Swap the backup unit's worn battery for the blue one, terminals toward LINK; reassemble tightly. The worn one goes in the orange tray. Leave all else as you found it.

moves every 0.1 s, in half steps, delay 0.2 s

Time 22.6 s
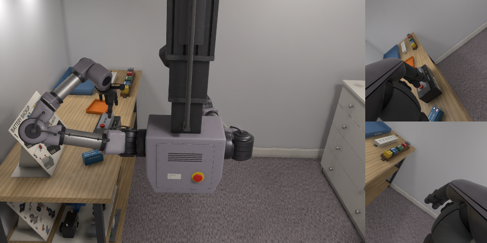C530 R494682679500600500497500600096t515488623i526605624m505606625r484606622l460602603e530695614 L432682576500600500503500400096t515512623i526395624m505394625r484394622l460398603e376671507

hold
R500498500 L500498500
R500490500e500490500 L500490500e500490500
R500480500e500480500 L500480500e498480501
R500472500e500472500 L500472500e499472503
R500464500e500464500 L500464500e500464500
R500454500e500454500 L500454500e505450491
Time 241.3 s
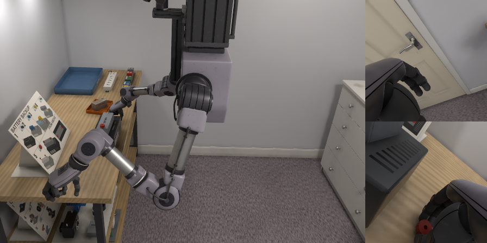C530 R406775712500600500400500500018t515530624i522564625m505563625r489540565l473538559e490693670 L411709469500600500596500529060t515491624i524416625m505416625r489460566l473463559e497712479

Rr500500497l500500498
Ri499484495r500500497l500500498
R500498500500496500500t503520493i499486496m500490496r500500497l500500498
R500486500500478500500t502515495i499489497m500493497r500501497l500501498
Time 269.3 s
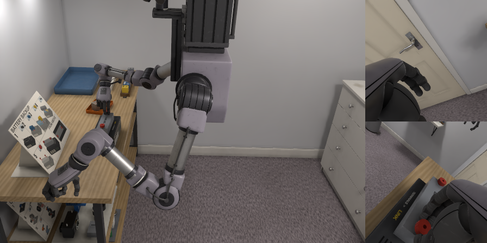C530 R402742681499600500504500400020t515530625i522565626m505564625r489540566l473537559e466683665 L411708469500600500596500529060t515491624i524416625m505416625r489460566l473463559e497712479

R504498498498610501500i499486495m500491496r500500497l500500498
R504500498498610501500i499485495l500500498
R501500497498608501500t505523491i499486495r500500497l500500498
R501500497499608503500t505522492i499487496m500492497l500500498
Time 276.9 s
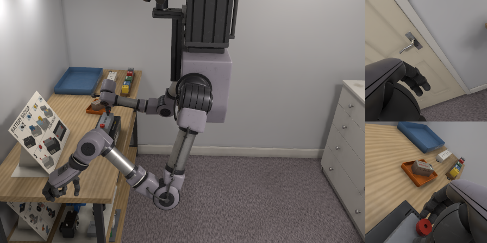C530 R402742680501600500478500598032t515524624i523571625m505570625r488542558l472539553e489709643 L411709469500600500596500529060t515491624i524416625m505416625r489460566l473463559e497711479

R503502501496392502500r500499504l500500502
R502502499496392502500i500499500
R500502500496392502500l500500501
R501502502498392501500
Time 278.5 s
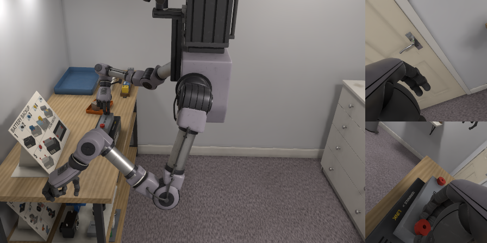C530 R402742681499600500507500400021t515528625i522565625m505564626r489540566l473538559e464682664 L411709469500600500596500529060t515491624i524416625m505416625r489460566l473463559e497712480

R501502502502606499500t503524491i499489496m500489495
R504502498500616500500t504523491i499487496m500489495r500500497
R502500499498616501500t506523491i499487496m500489495r500500497l500500498
R502500499499616503500l500500498
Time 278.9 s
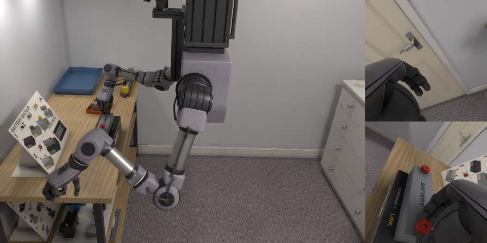C530 R402742681501600502458502409016t513532623i522564625m505562624r489540563l473538557e483687673 L411709469500600500596500529060t515491624i524416625m505416625r489460566l473463559e497711479

R501500497500612504500t508523491r500500497l500500498
R501500497500610504500t510521492i499489497r500501497l500501498
R499500498499606503500
R500500500501590502500t512519493i499491497m500489496r500501498l500501498
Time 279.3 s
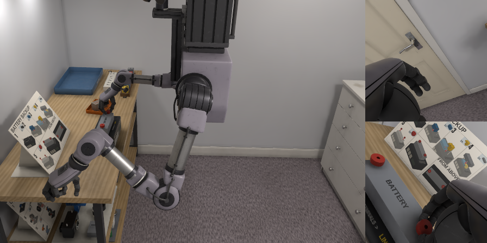C530 R402742681501600501405501468015t509533623i522562624m505563624r489541560l473538555e504690678 L411709469500600500596500529060t515491624i524416625m505416625r489460566l473463559e497711479

R500500500501566502500t513518494i499492497r500501498l500501498
R501500497500540500500t514517495i499492497m500492497
Rt515516495m500493497r500501499l500501499
Rt513514495i499489496m500496498l500501499
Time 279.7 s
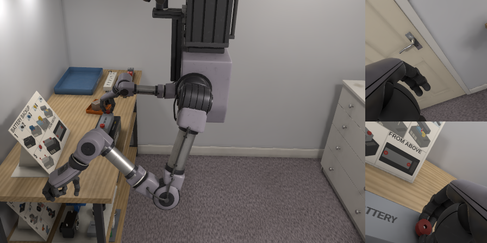C530 R402742681500600500404500528015t508533623i522564625m505561624r488542557l472539552e507699668 L411709469500600500596500529060t515491624i524416625m505416625r489460566l473463559e496712479

R497500493500502500500t512513496i499489497m500497499
Rt512513496
Rt507518494i499487496m500494498
R497500495498510501500t506521492i499486495m500493497
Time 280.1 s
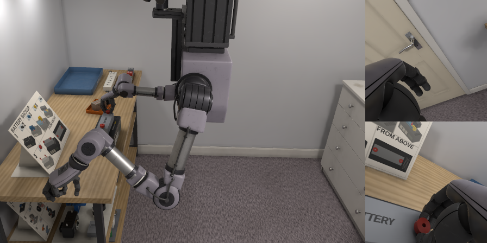C530 R403742681500600500406500534015t513533623i522565625m505560624r488543556l472540551e507701667 L411709469500600500596500529060t515491624i524416625m505416625r489460566l473463559e497712479

R497500495498540501500t506522492i499484495m500492497
R497500493498562501500t506522492
R497500493500548500500
Ri499487495
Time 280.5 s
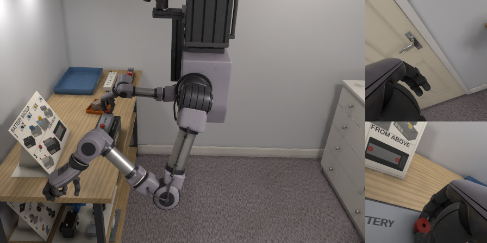C530 R403742681500600500410500544015t516532623i522564625m505560624r488543556l472540551e506702664 L411709469500600500596500529060t515491624i524416625m505416625r489460566l473463559e497712479

Rt510519494i499489497
Rt510517495i499490497m500492497
R498500496500508500500t510515496i499491498m500493498
R498500496498528501500t510514496i499492498m500494498
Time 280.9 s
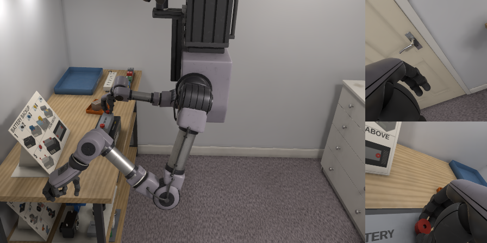C530 R402742681500600500421500561016t513532624i522563625m505561625r488543556l472540551e503706658 L411709469500600500596500529060t515491624i524416625m505416625r489460566l473463559e497712479

R498502496498552501500t509512497m500495498
R497502495498578501500t508509498i499493498m500496499
R497502495500596500500t507507498i499494498m500497499
R499502498501606497500t504506498i499495498m500497499
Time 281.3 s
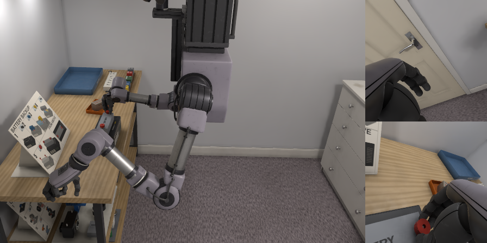C530 R402742681500600500437500578017t513531624i522564626m505561625r488543556l472540551e500708653 L411709469500600500596500529060t515491624i524416625m505416625r489460566l473463559e497712479

R502502499501602497500t501505499i499496499l500500501
R502502499501586497500t500509497i499494498m500493497
R501500497501566497500t499515496i499492498m500490496r500500501l500499501
R503500497501536497500t501518494i499491497m500488495
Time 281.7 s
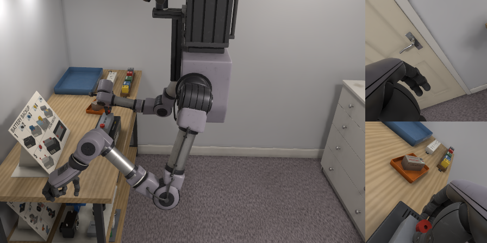C530 R402742681499600500503500600017t518531624i522563625m505563626r488543556l472540551e483708640 L411709469500600500596500529060t515491624i524416625m505416625r489460566l473463559e497712479

Rr500500499l500500499
Rt503516495r500500499
Rt503514495i499492497m500488495
Rt502510497i499495498m500492497
Rt501503499i500498499m500498499
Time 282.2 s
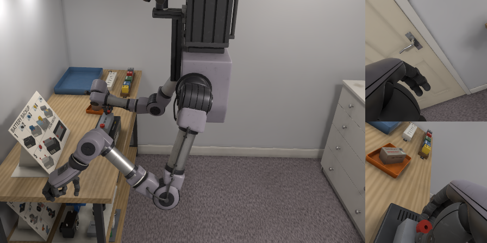C530 R401742681500600500523500597017t515532624i522563625m505564626r488543556l472540551e475705637 L411709469500600500596500529060t515491624i524416625m505416625r489460566l473463559e497712479

Rt500499500i500501500m500501500
hold
Rt500499500
R504502498500502500500t500499500i500501500m500501500
Rt500497500i500502500m500503500
R502502499t500493500i501507500m500508499r500499503l500499503
Rt500491500i501510500m500511499r500498506l500499504
Ri501508500m500508499r500497507l500499504
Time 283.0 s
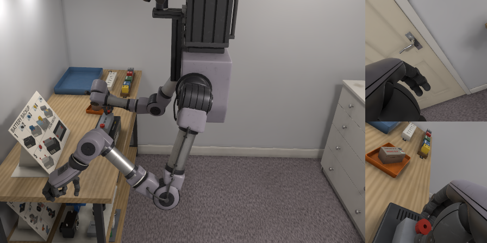C530 R402742680500600500524500597023t515529624i522566625m505566626r488543556l472540551e475705637 L411709469500600500596500529060t515491624i524416625m505416625r489460566l473463559e497712479

Rt500495500i500502500m500502500r500499506l500499505
Rt500496500m500498500r500500504
R500496500l500499503
R500482500t500499500l500499502
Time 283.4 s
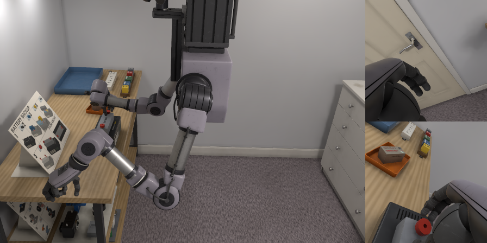C530 R402742680500600500524500597040t515521624i523575625m505576625r489540563l473539556e475705637 L411709469500600500596500529060t515491624i524416625m505416625r489460566l473463559e497712479

R500468500500498500500t500498500i500503500m500503500r500500501
R500458500500486500500t500495500i501506500m500506500
R501452497500470500500t500492500i501509500m500509500
R509446487500444500500t500490500i501510500m500510500
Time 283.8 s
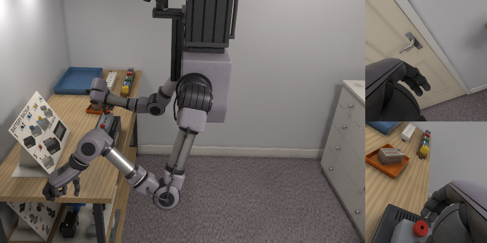C530 R402739680500600500524500597042t515518624i523575625m505575625r489540565l473537559e475705637 L411709469500600500596500529060t515491624i524416625m505416625r489460566l473463559e497712479

R516440473500424500500t500489500i501511500m500511500
R522438466499412498500t500488500i501511500m500511500
R520436462499408498500t500488500i501511500m500511500
R520436462498406501500t500491500i501508500m500509500
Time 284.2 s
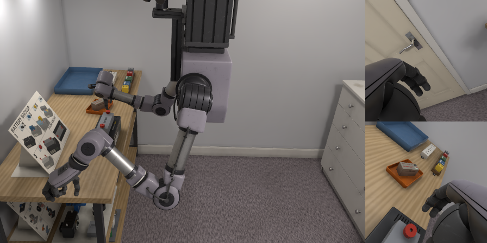C530 R404727677500600500488500599065t515507624i524587625m505587625r489540566l473537560e483708641 L411709469500600500596500529060t515491624i524416625m505416625r489460566l473463559e497711479

R520436462498406501500
R521438464498408501500i500502500
R519442465498414501500
R518452467497428499500
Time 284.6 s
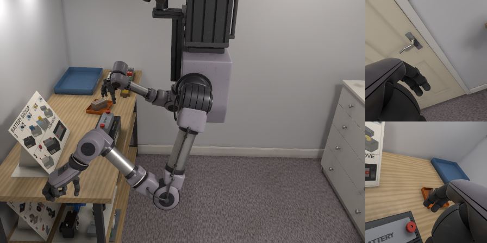C530 R408714670500600501429499570089t515495624i525598625m505599625r489540566l473537560e497706656 L411709469500600500596500529060t515491624i524416625m505416625r489460566l473463559e497711479

R511468475497452497500
R504484485496476500500
hold
hold
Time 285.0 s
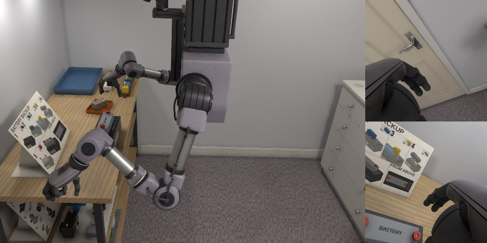C530 R412704663500600502404500526090t515494624i525599625m505599625r489540566l473537560e508685683 L411709469500600500596500529060t515491624i524416625m505416625r489460566l473463559e497711479

hold
hold
hold
hold
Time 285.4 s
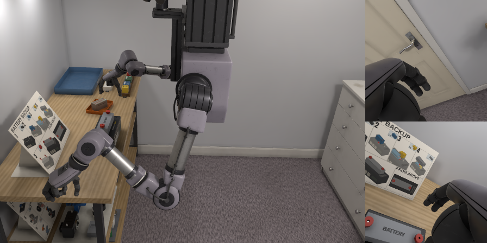C530 R412704663500600500403500523090t515494624i525599625m505599625r489540566l473537560e509680686 L411709469500600500596500529060t515491624i524416625m505416625r489460566l473463559e497712479

hold
hold
hold
hold
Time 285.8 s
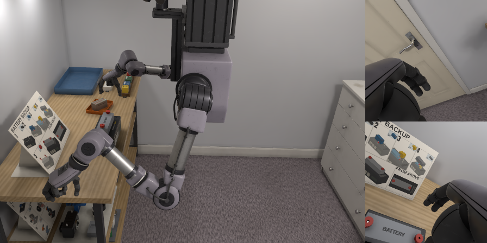C530 R412704663500600500403500523090t515494624i525599625m505599625r489540566l473537560e509680686 L411709469500600500596500529060t515491624i524416625m505416625r489460566l473463559e497712479

hold
hold
hold
hold
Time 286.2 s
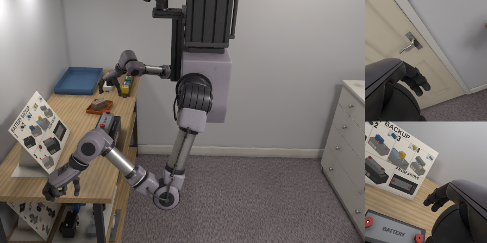C530 R412704663500600500403500523090t515494624i525599625m505599625r489540566l473537560e509680686 L411709469500600500596500529060t515491624i524416625m505416625r489460566l473463559e497712479

done
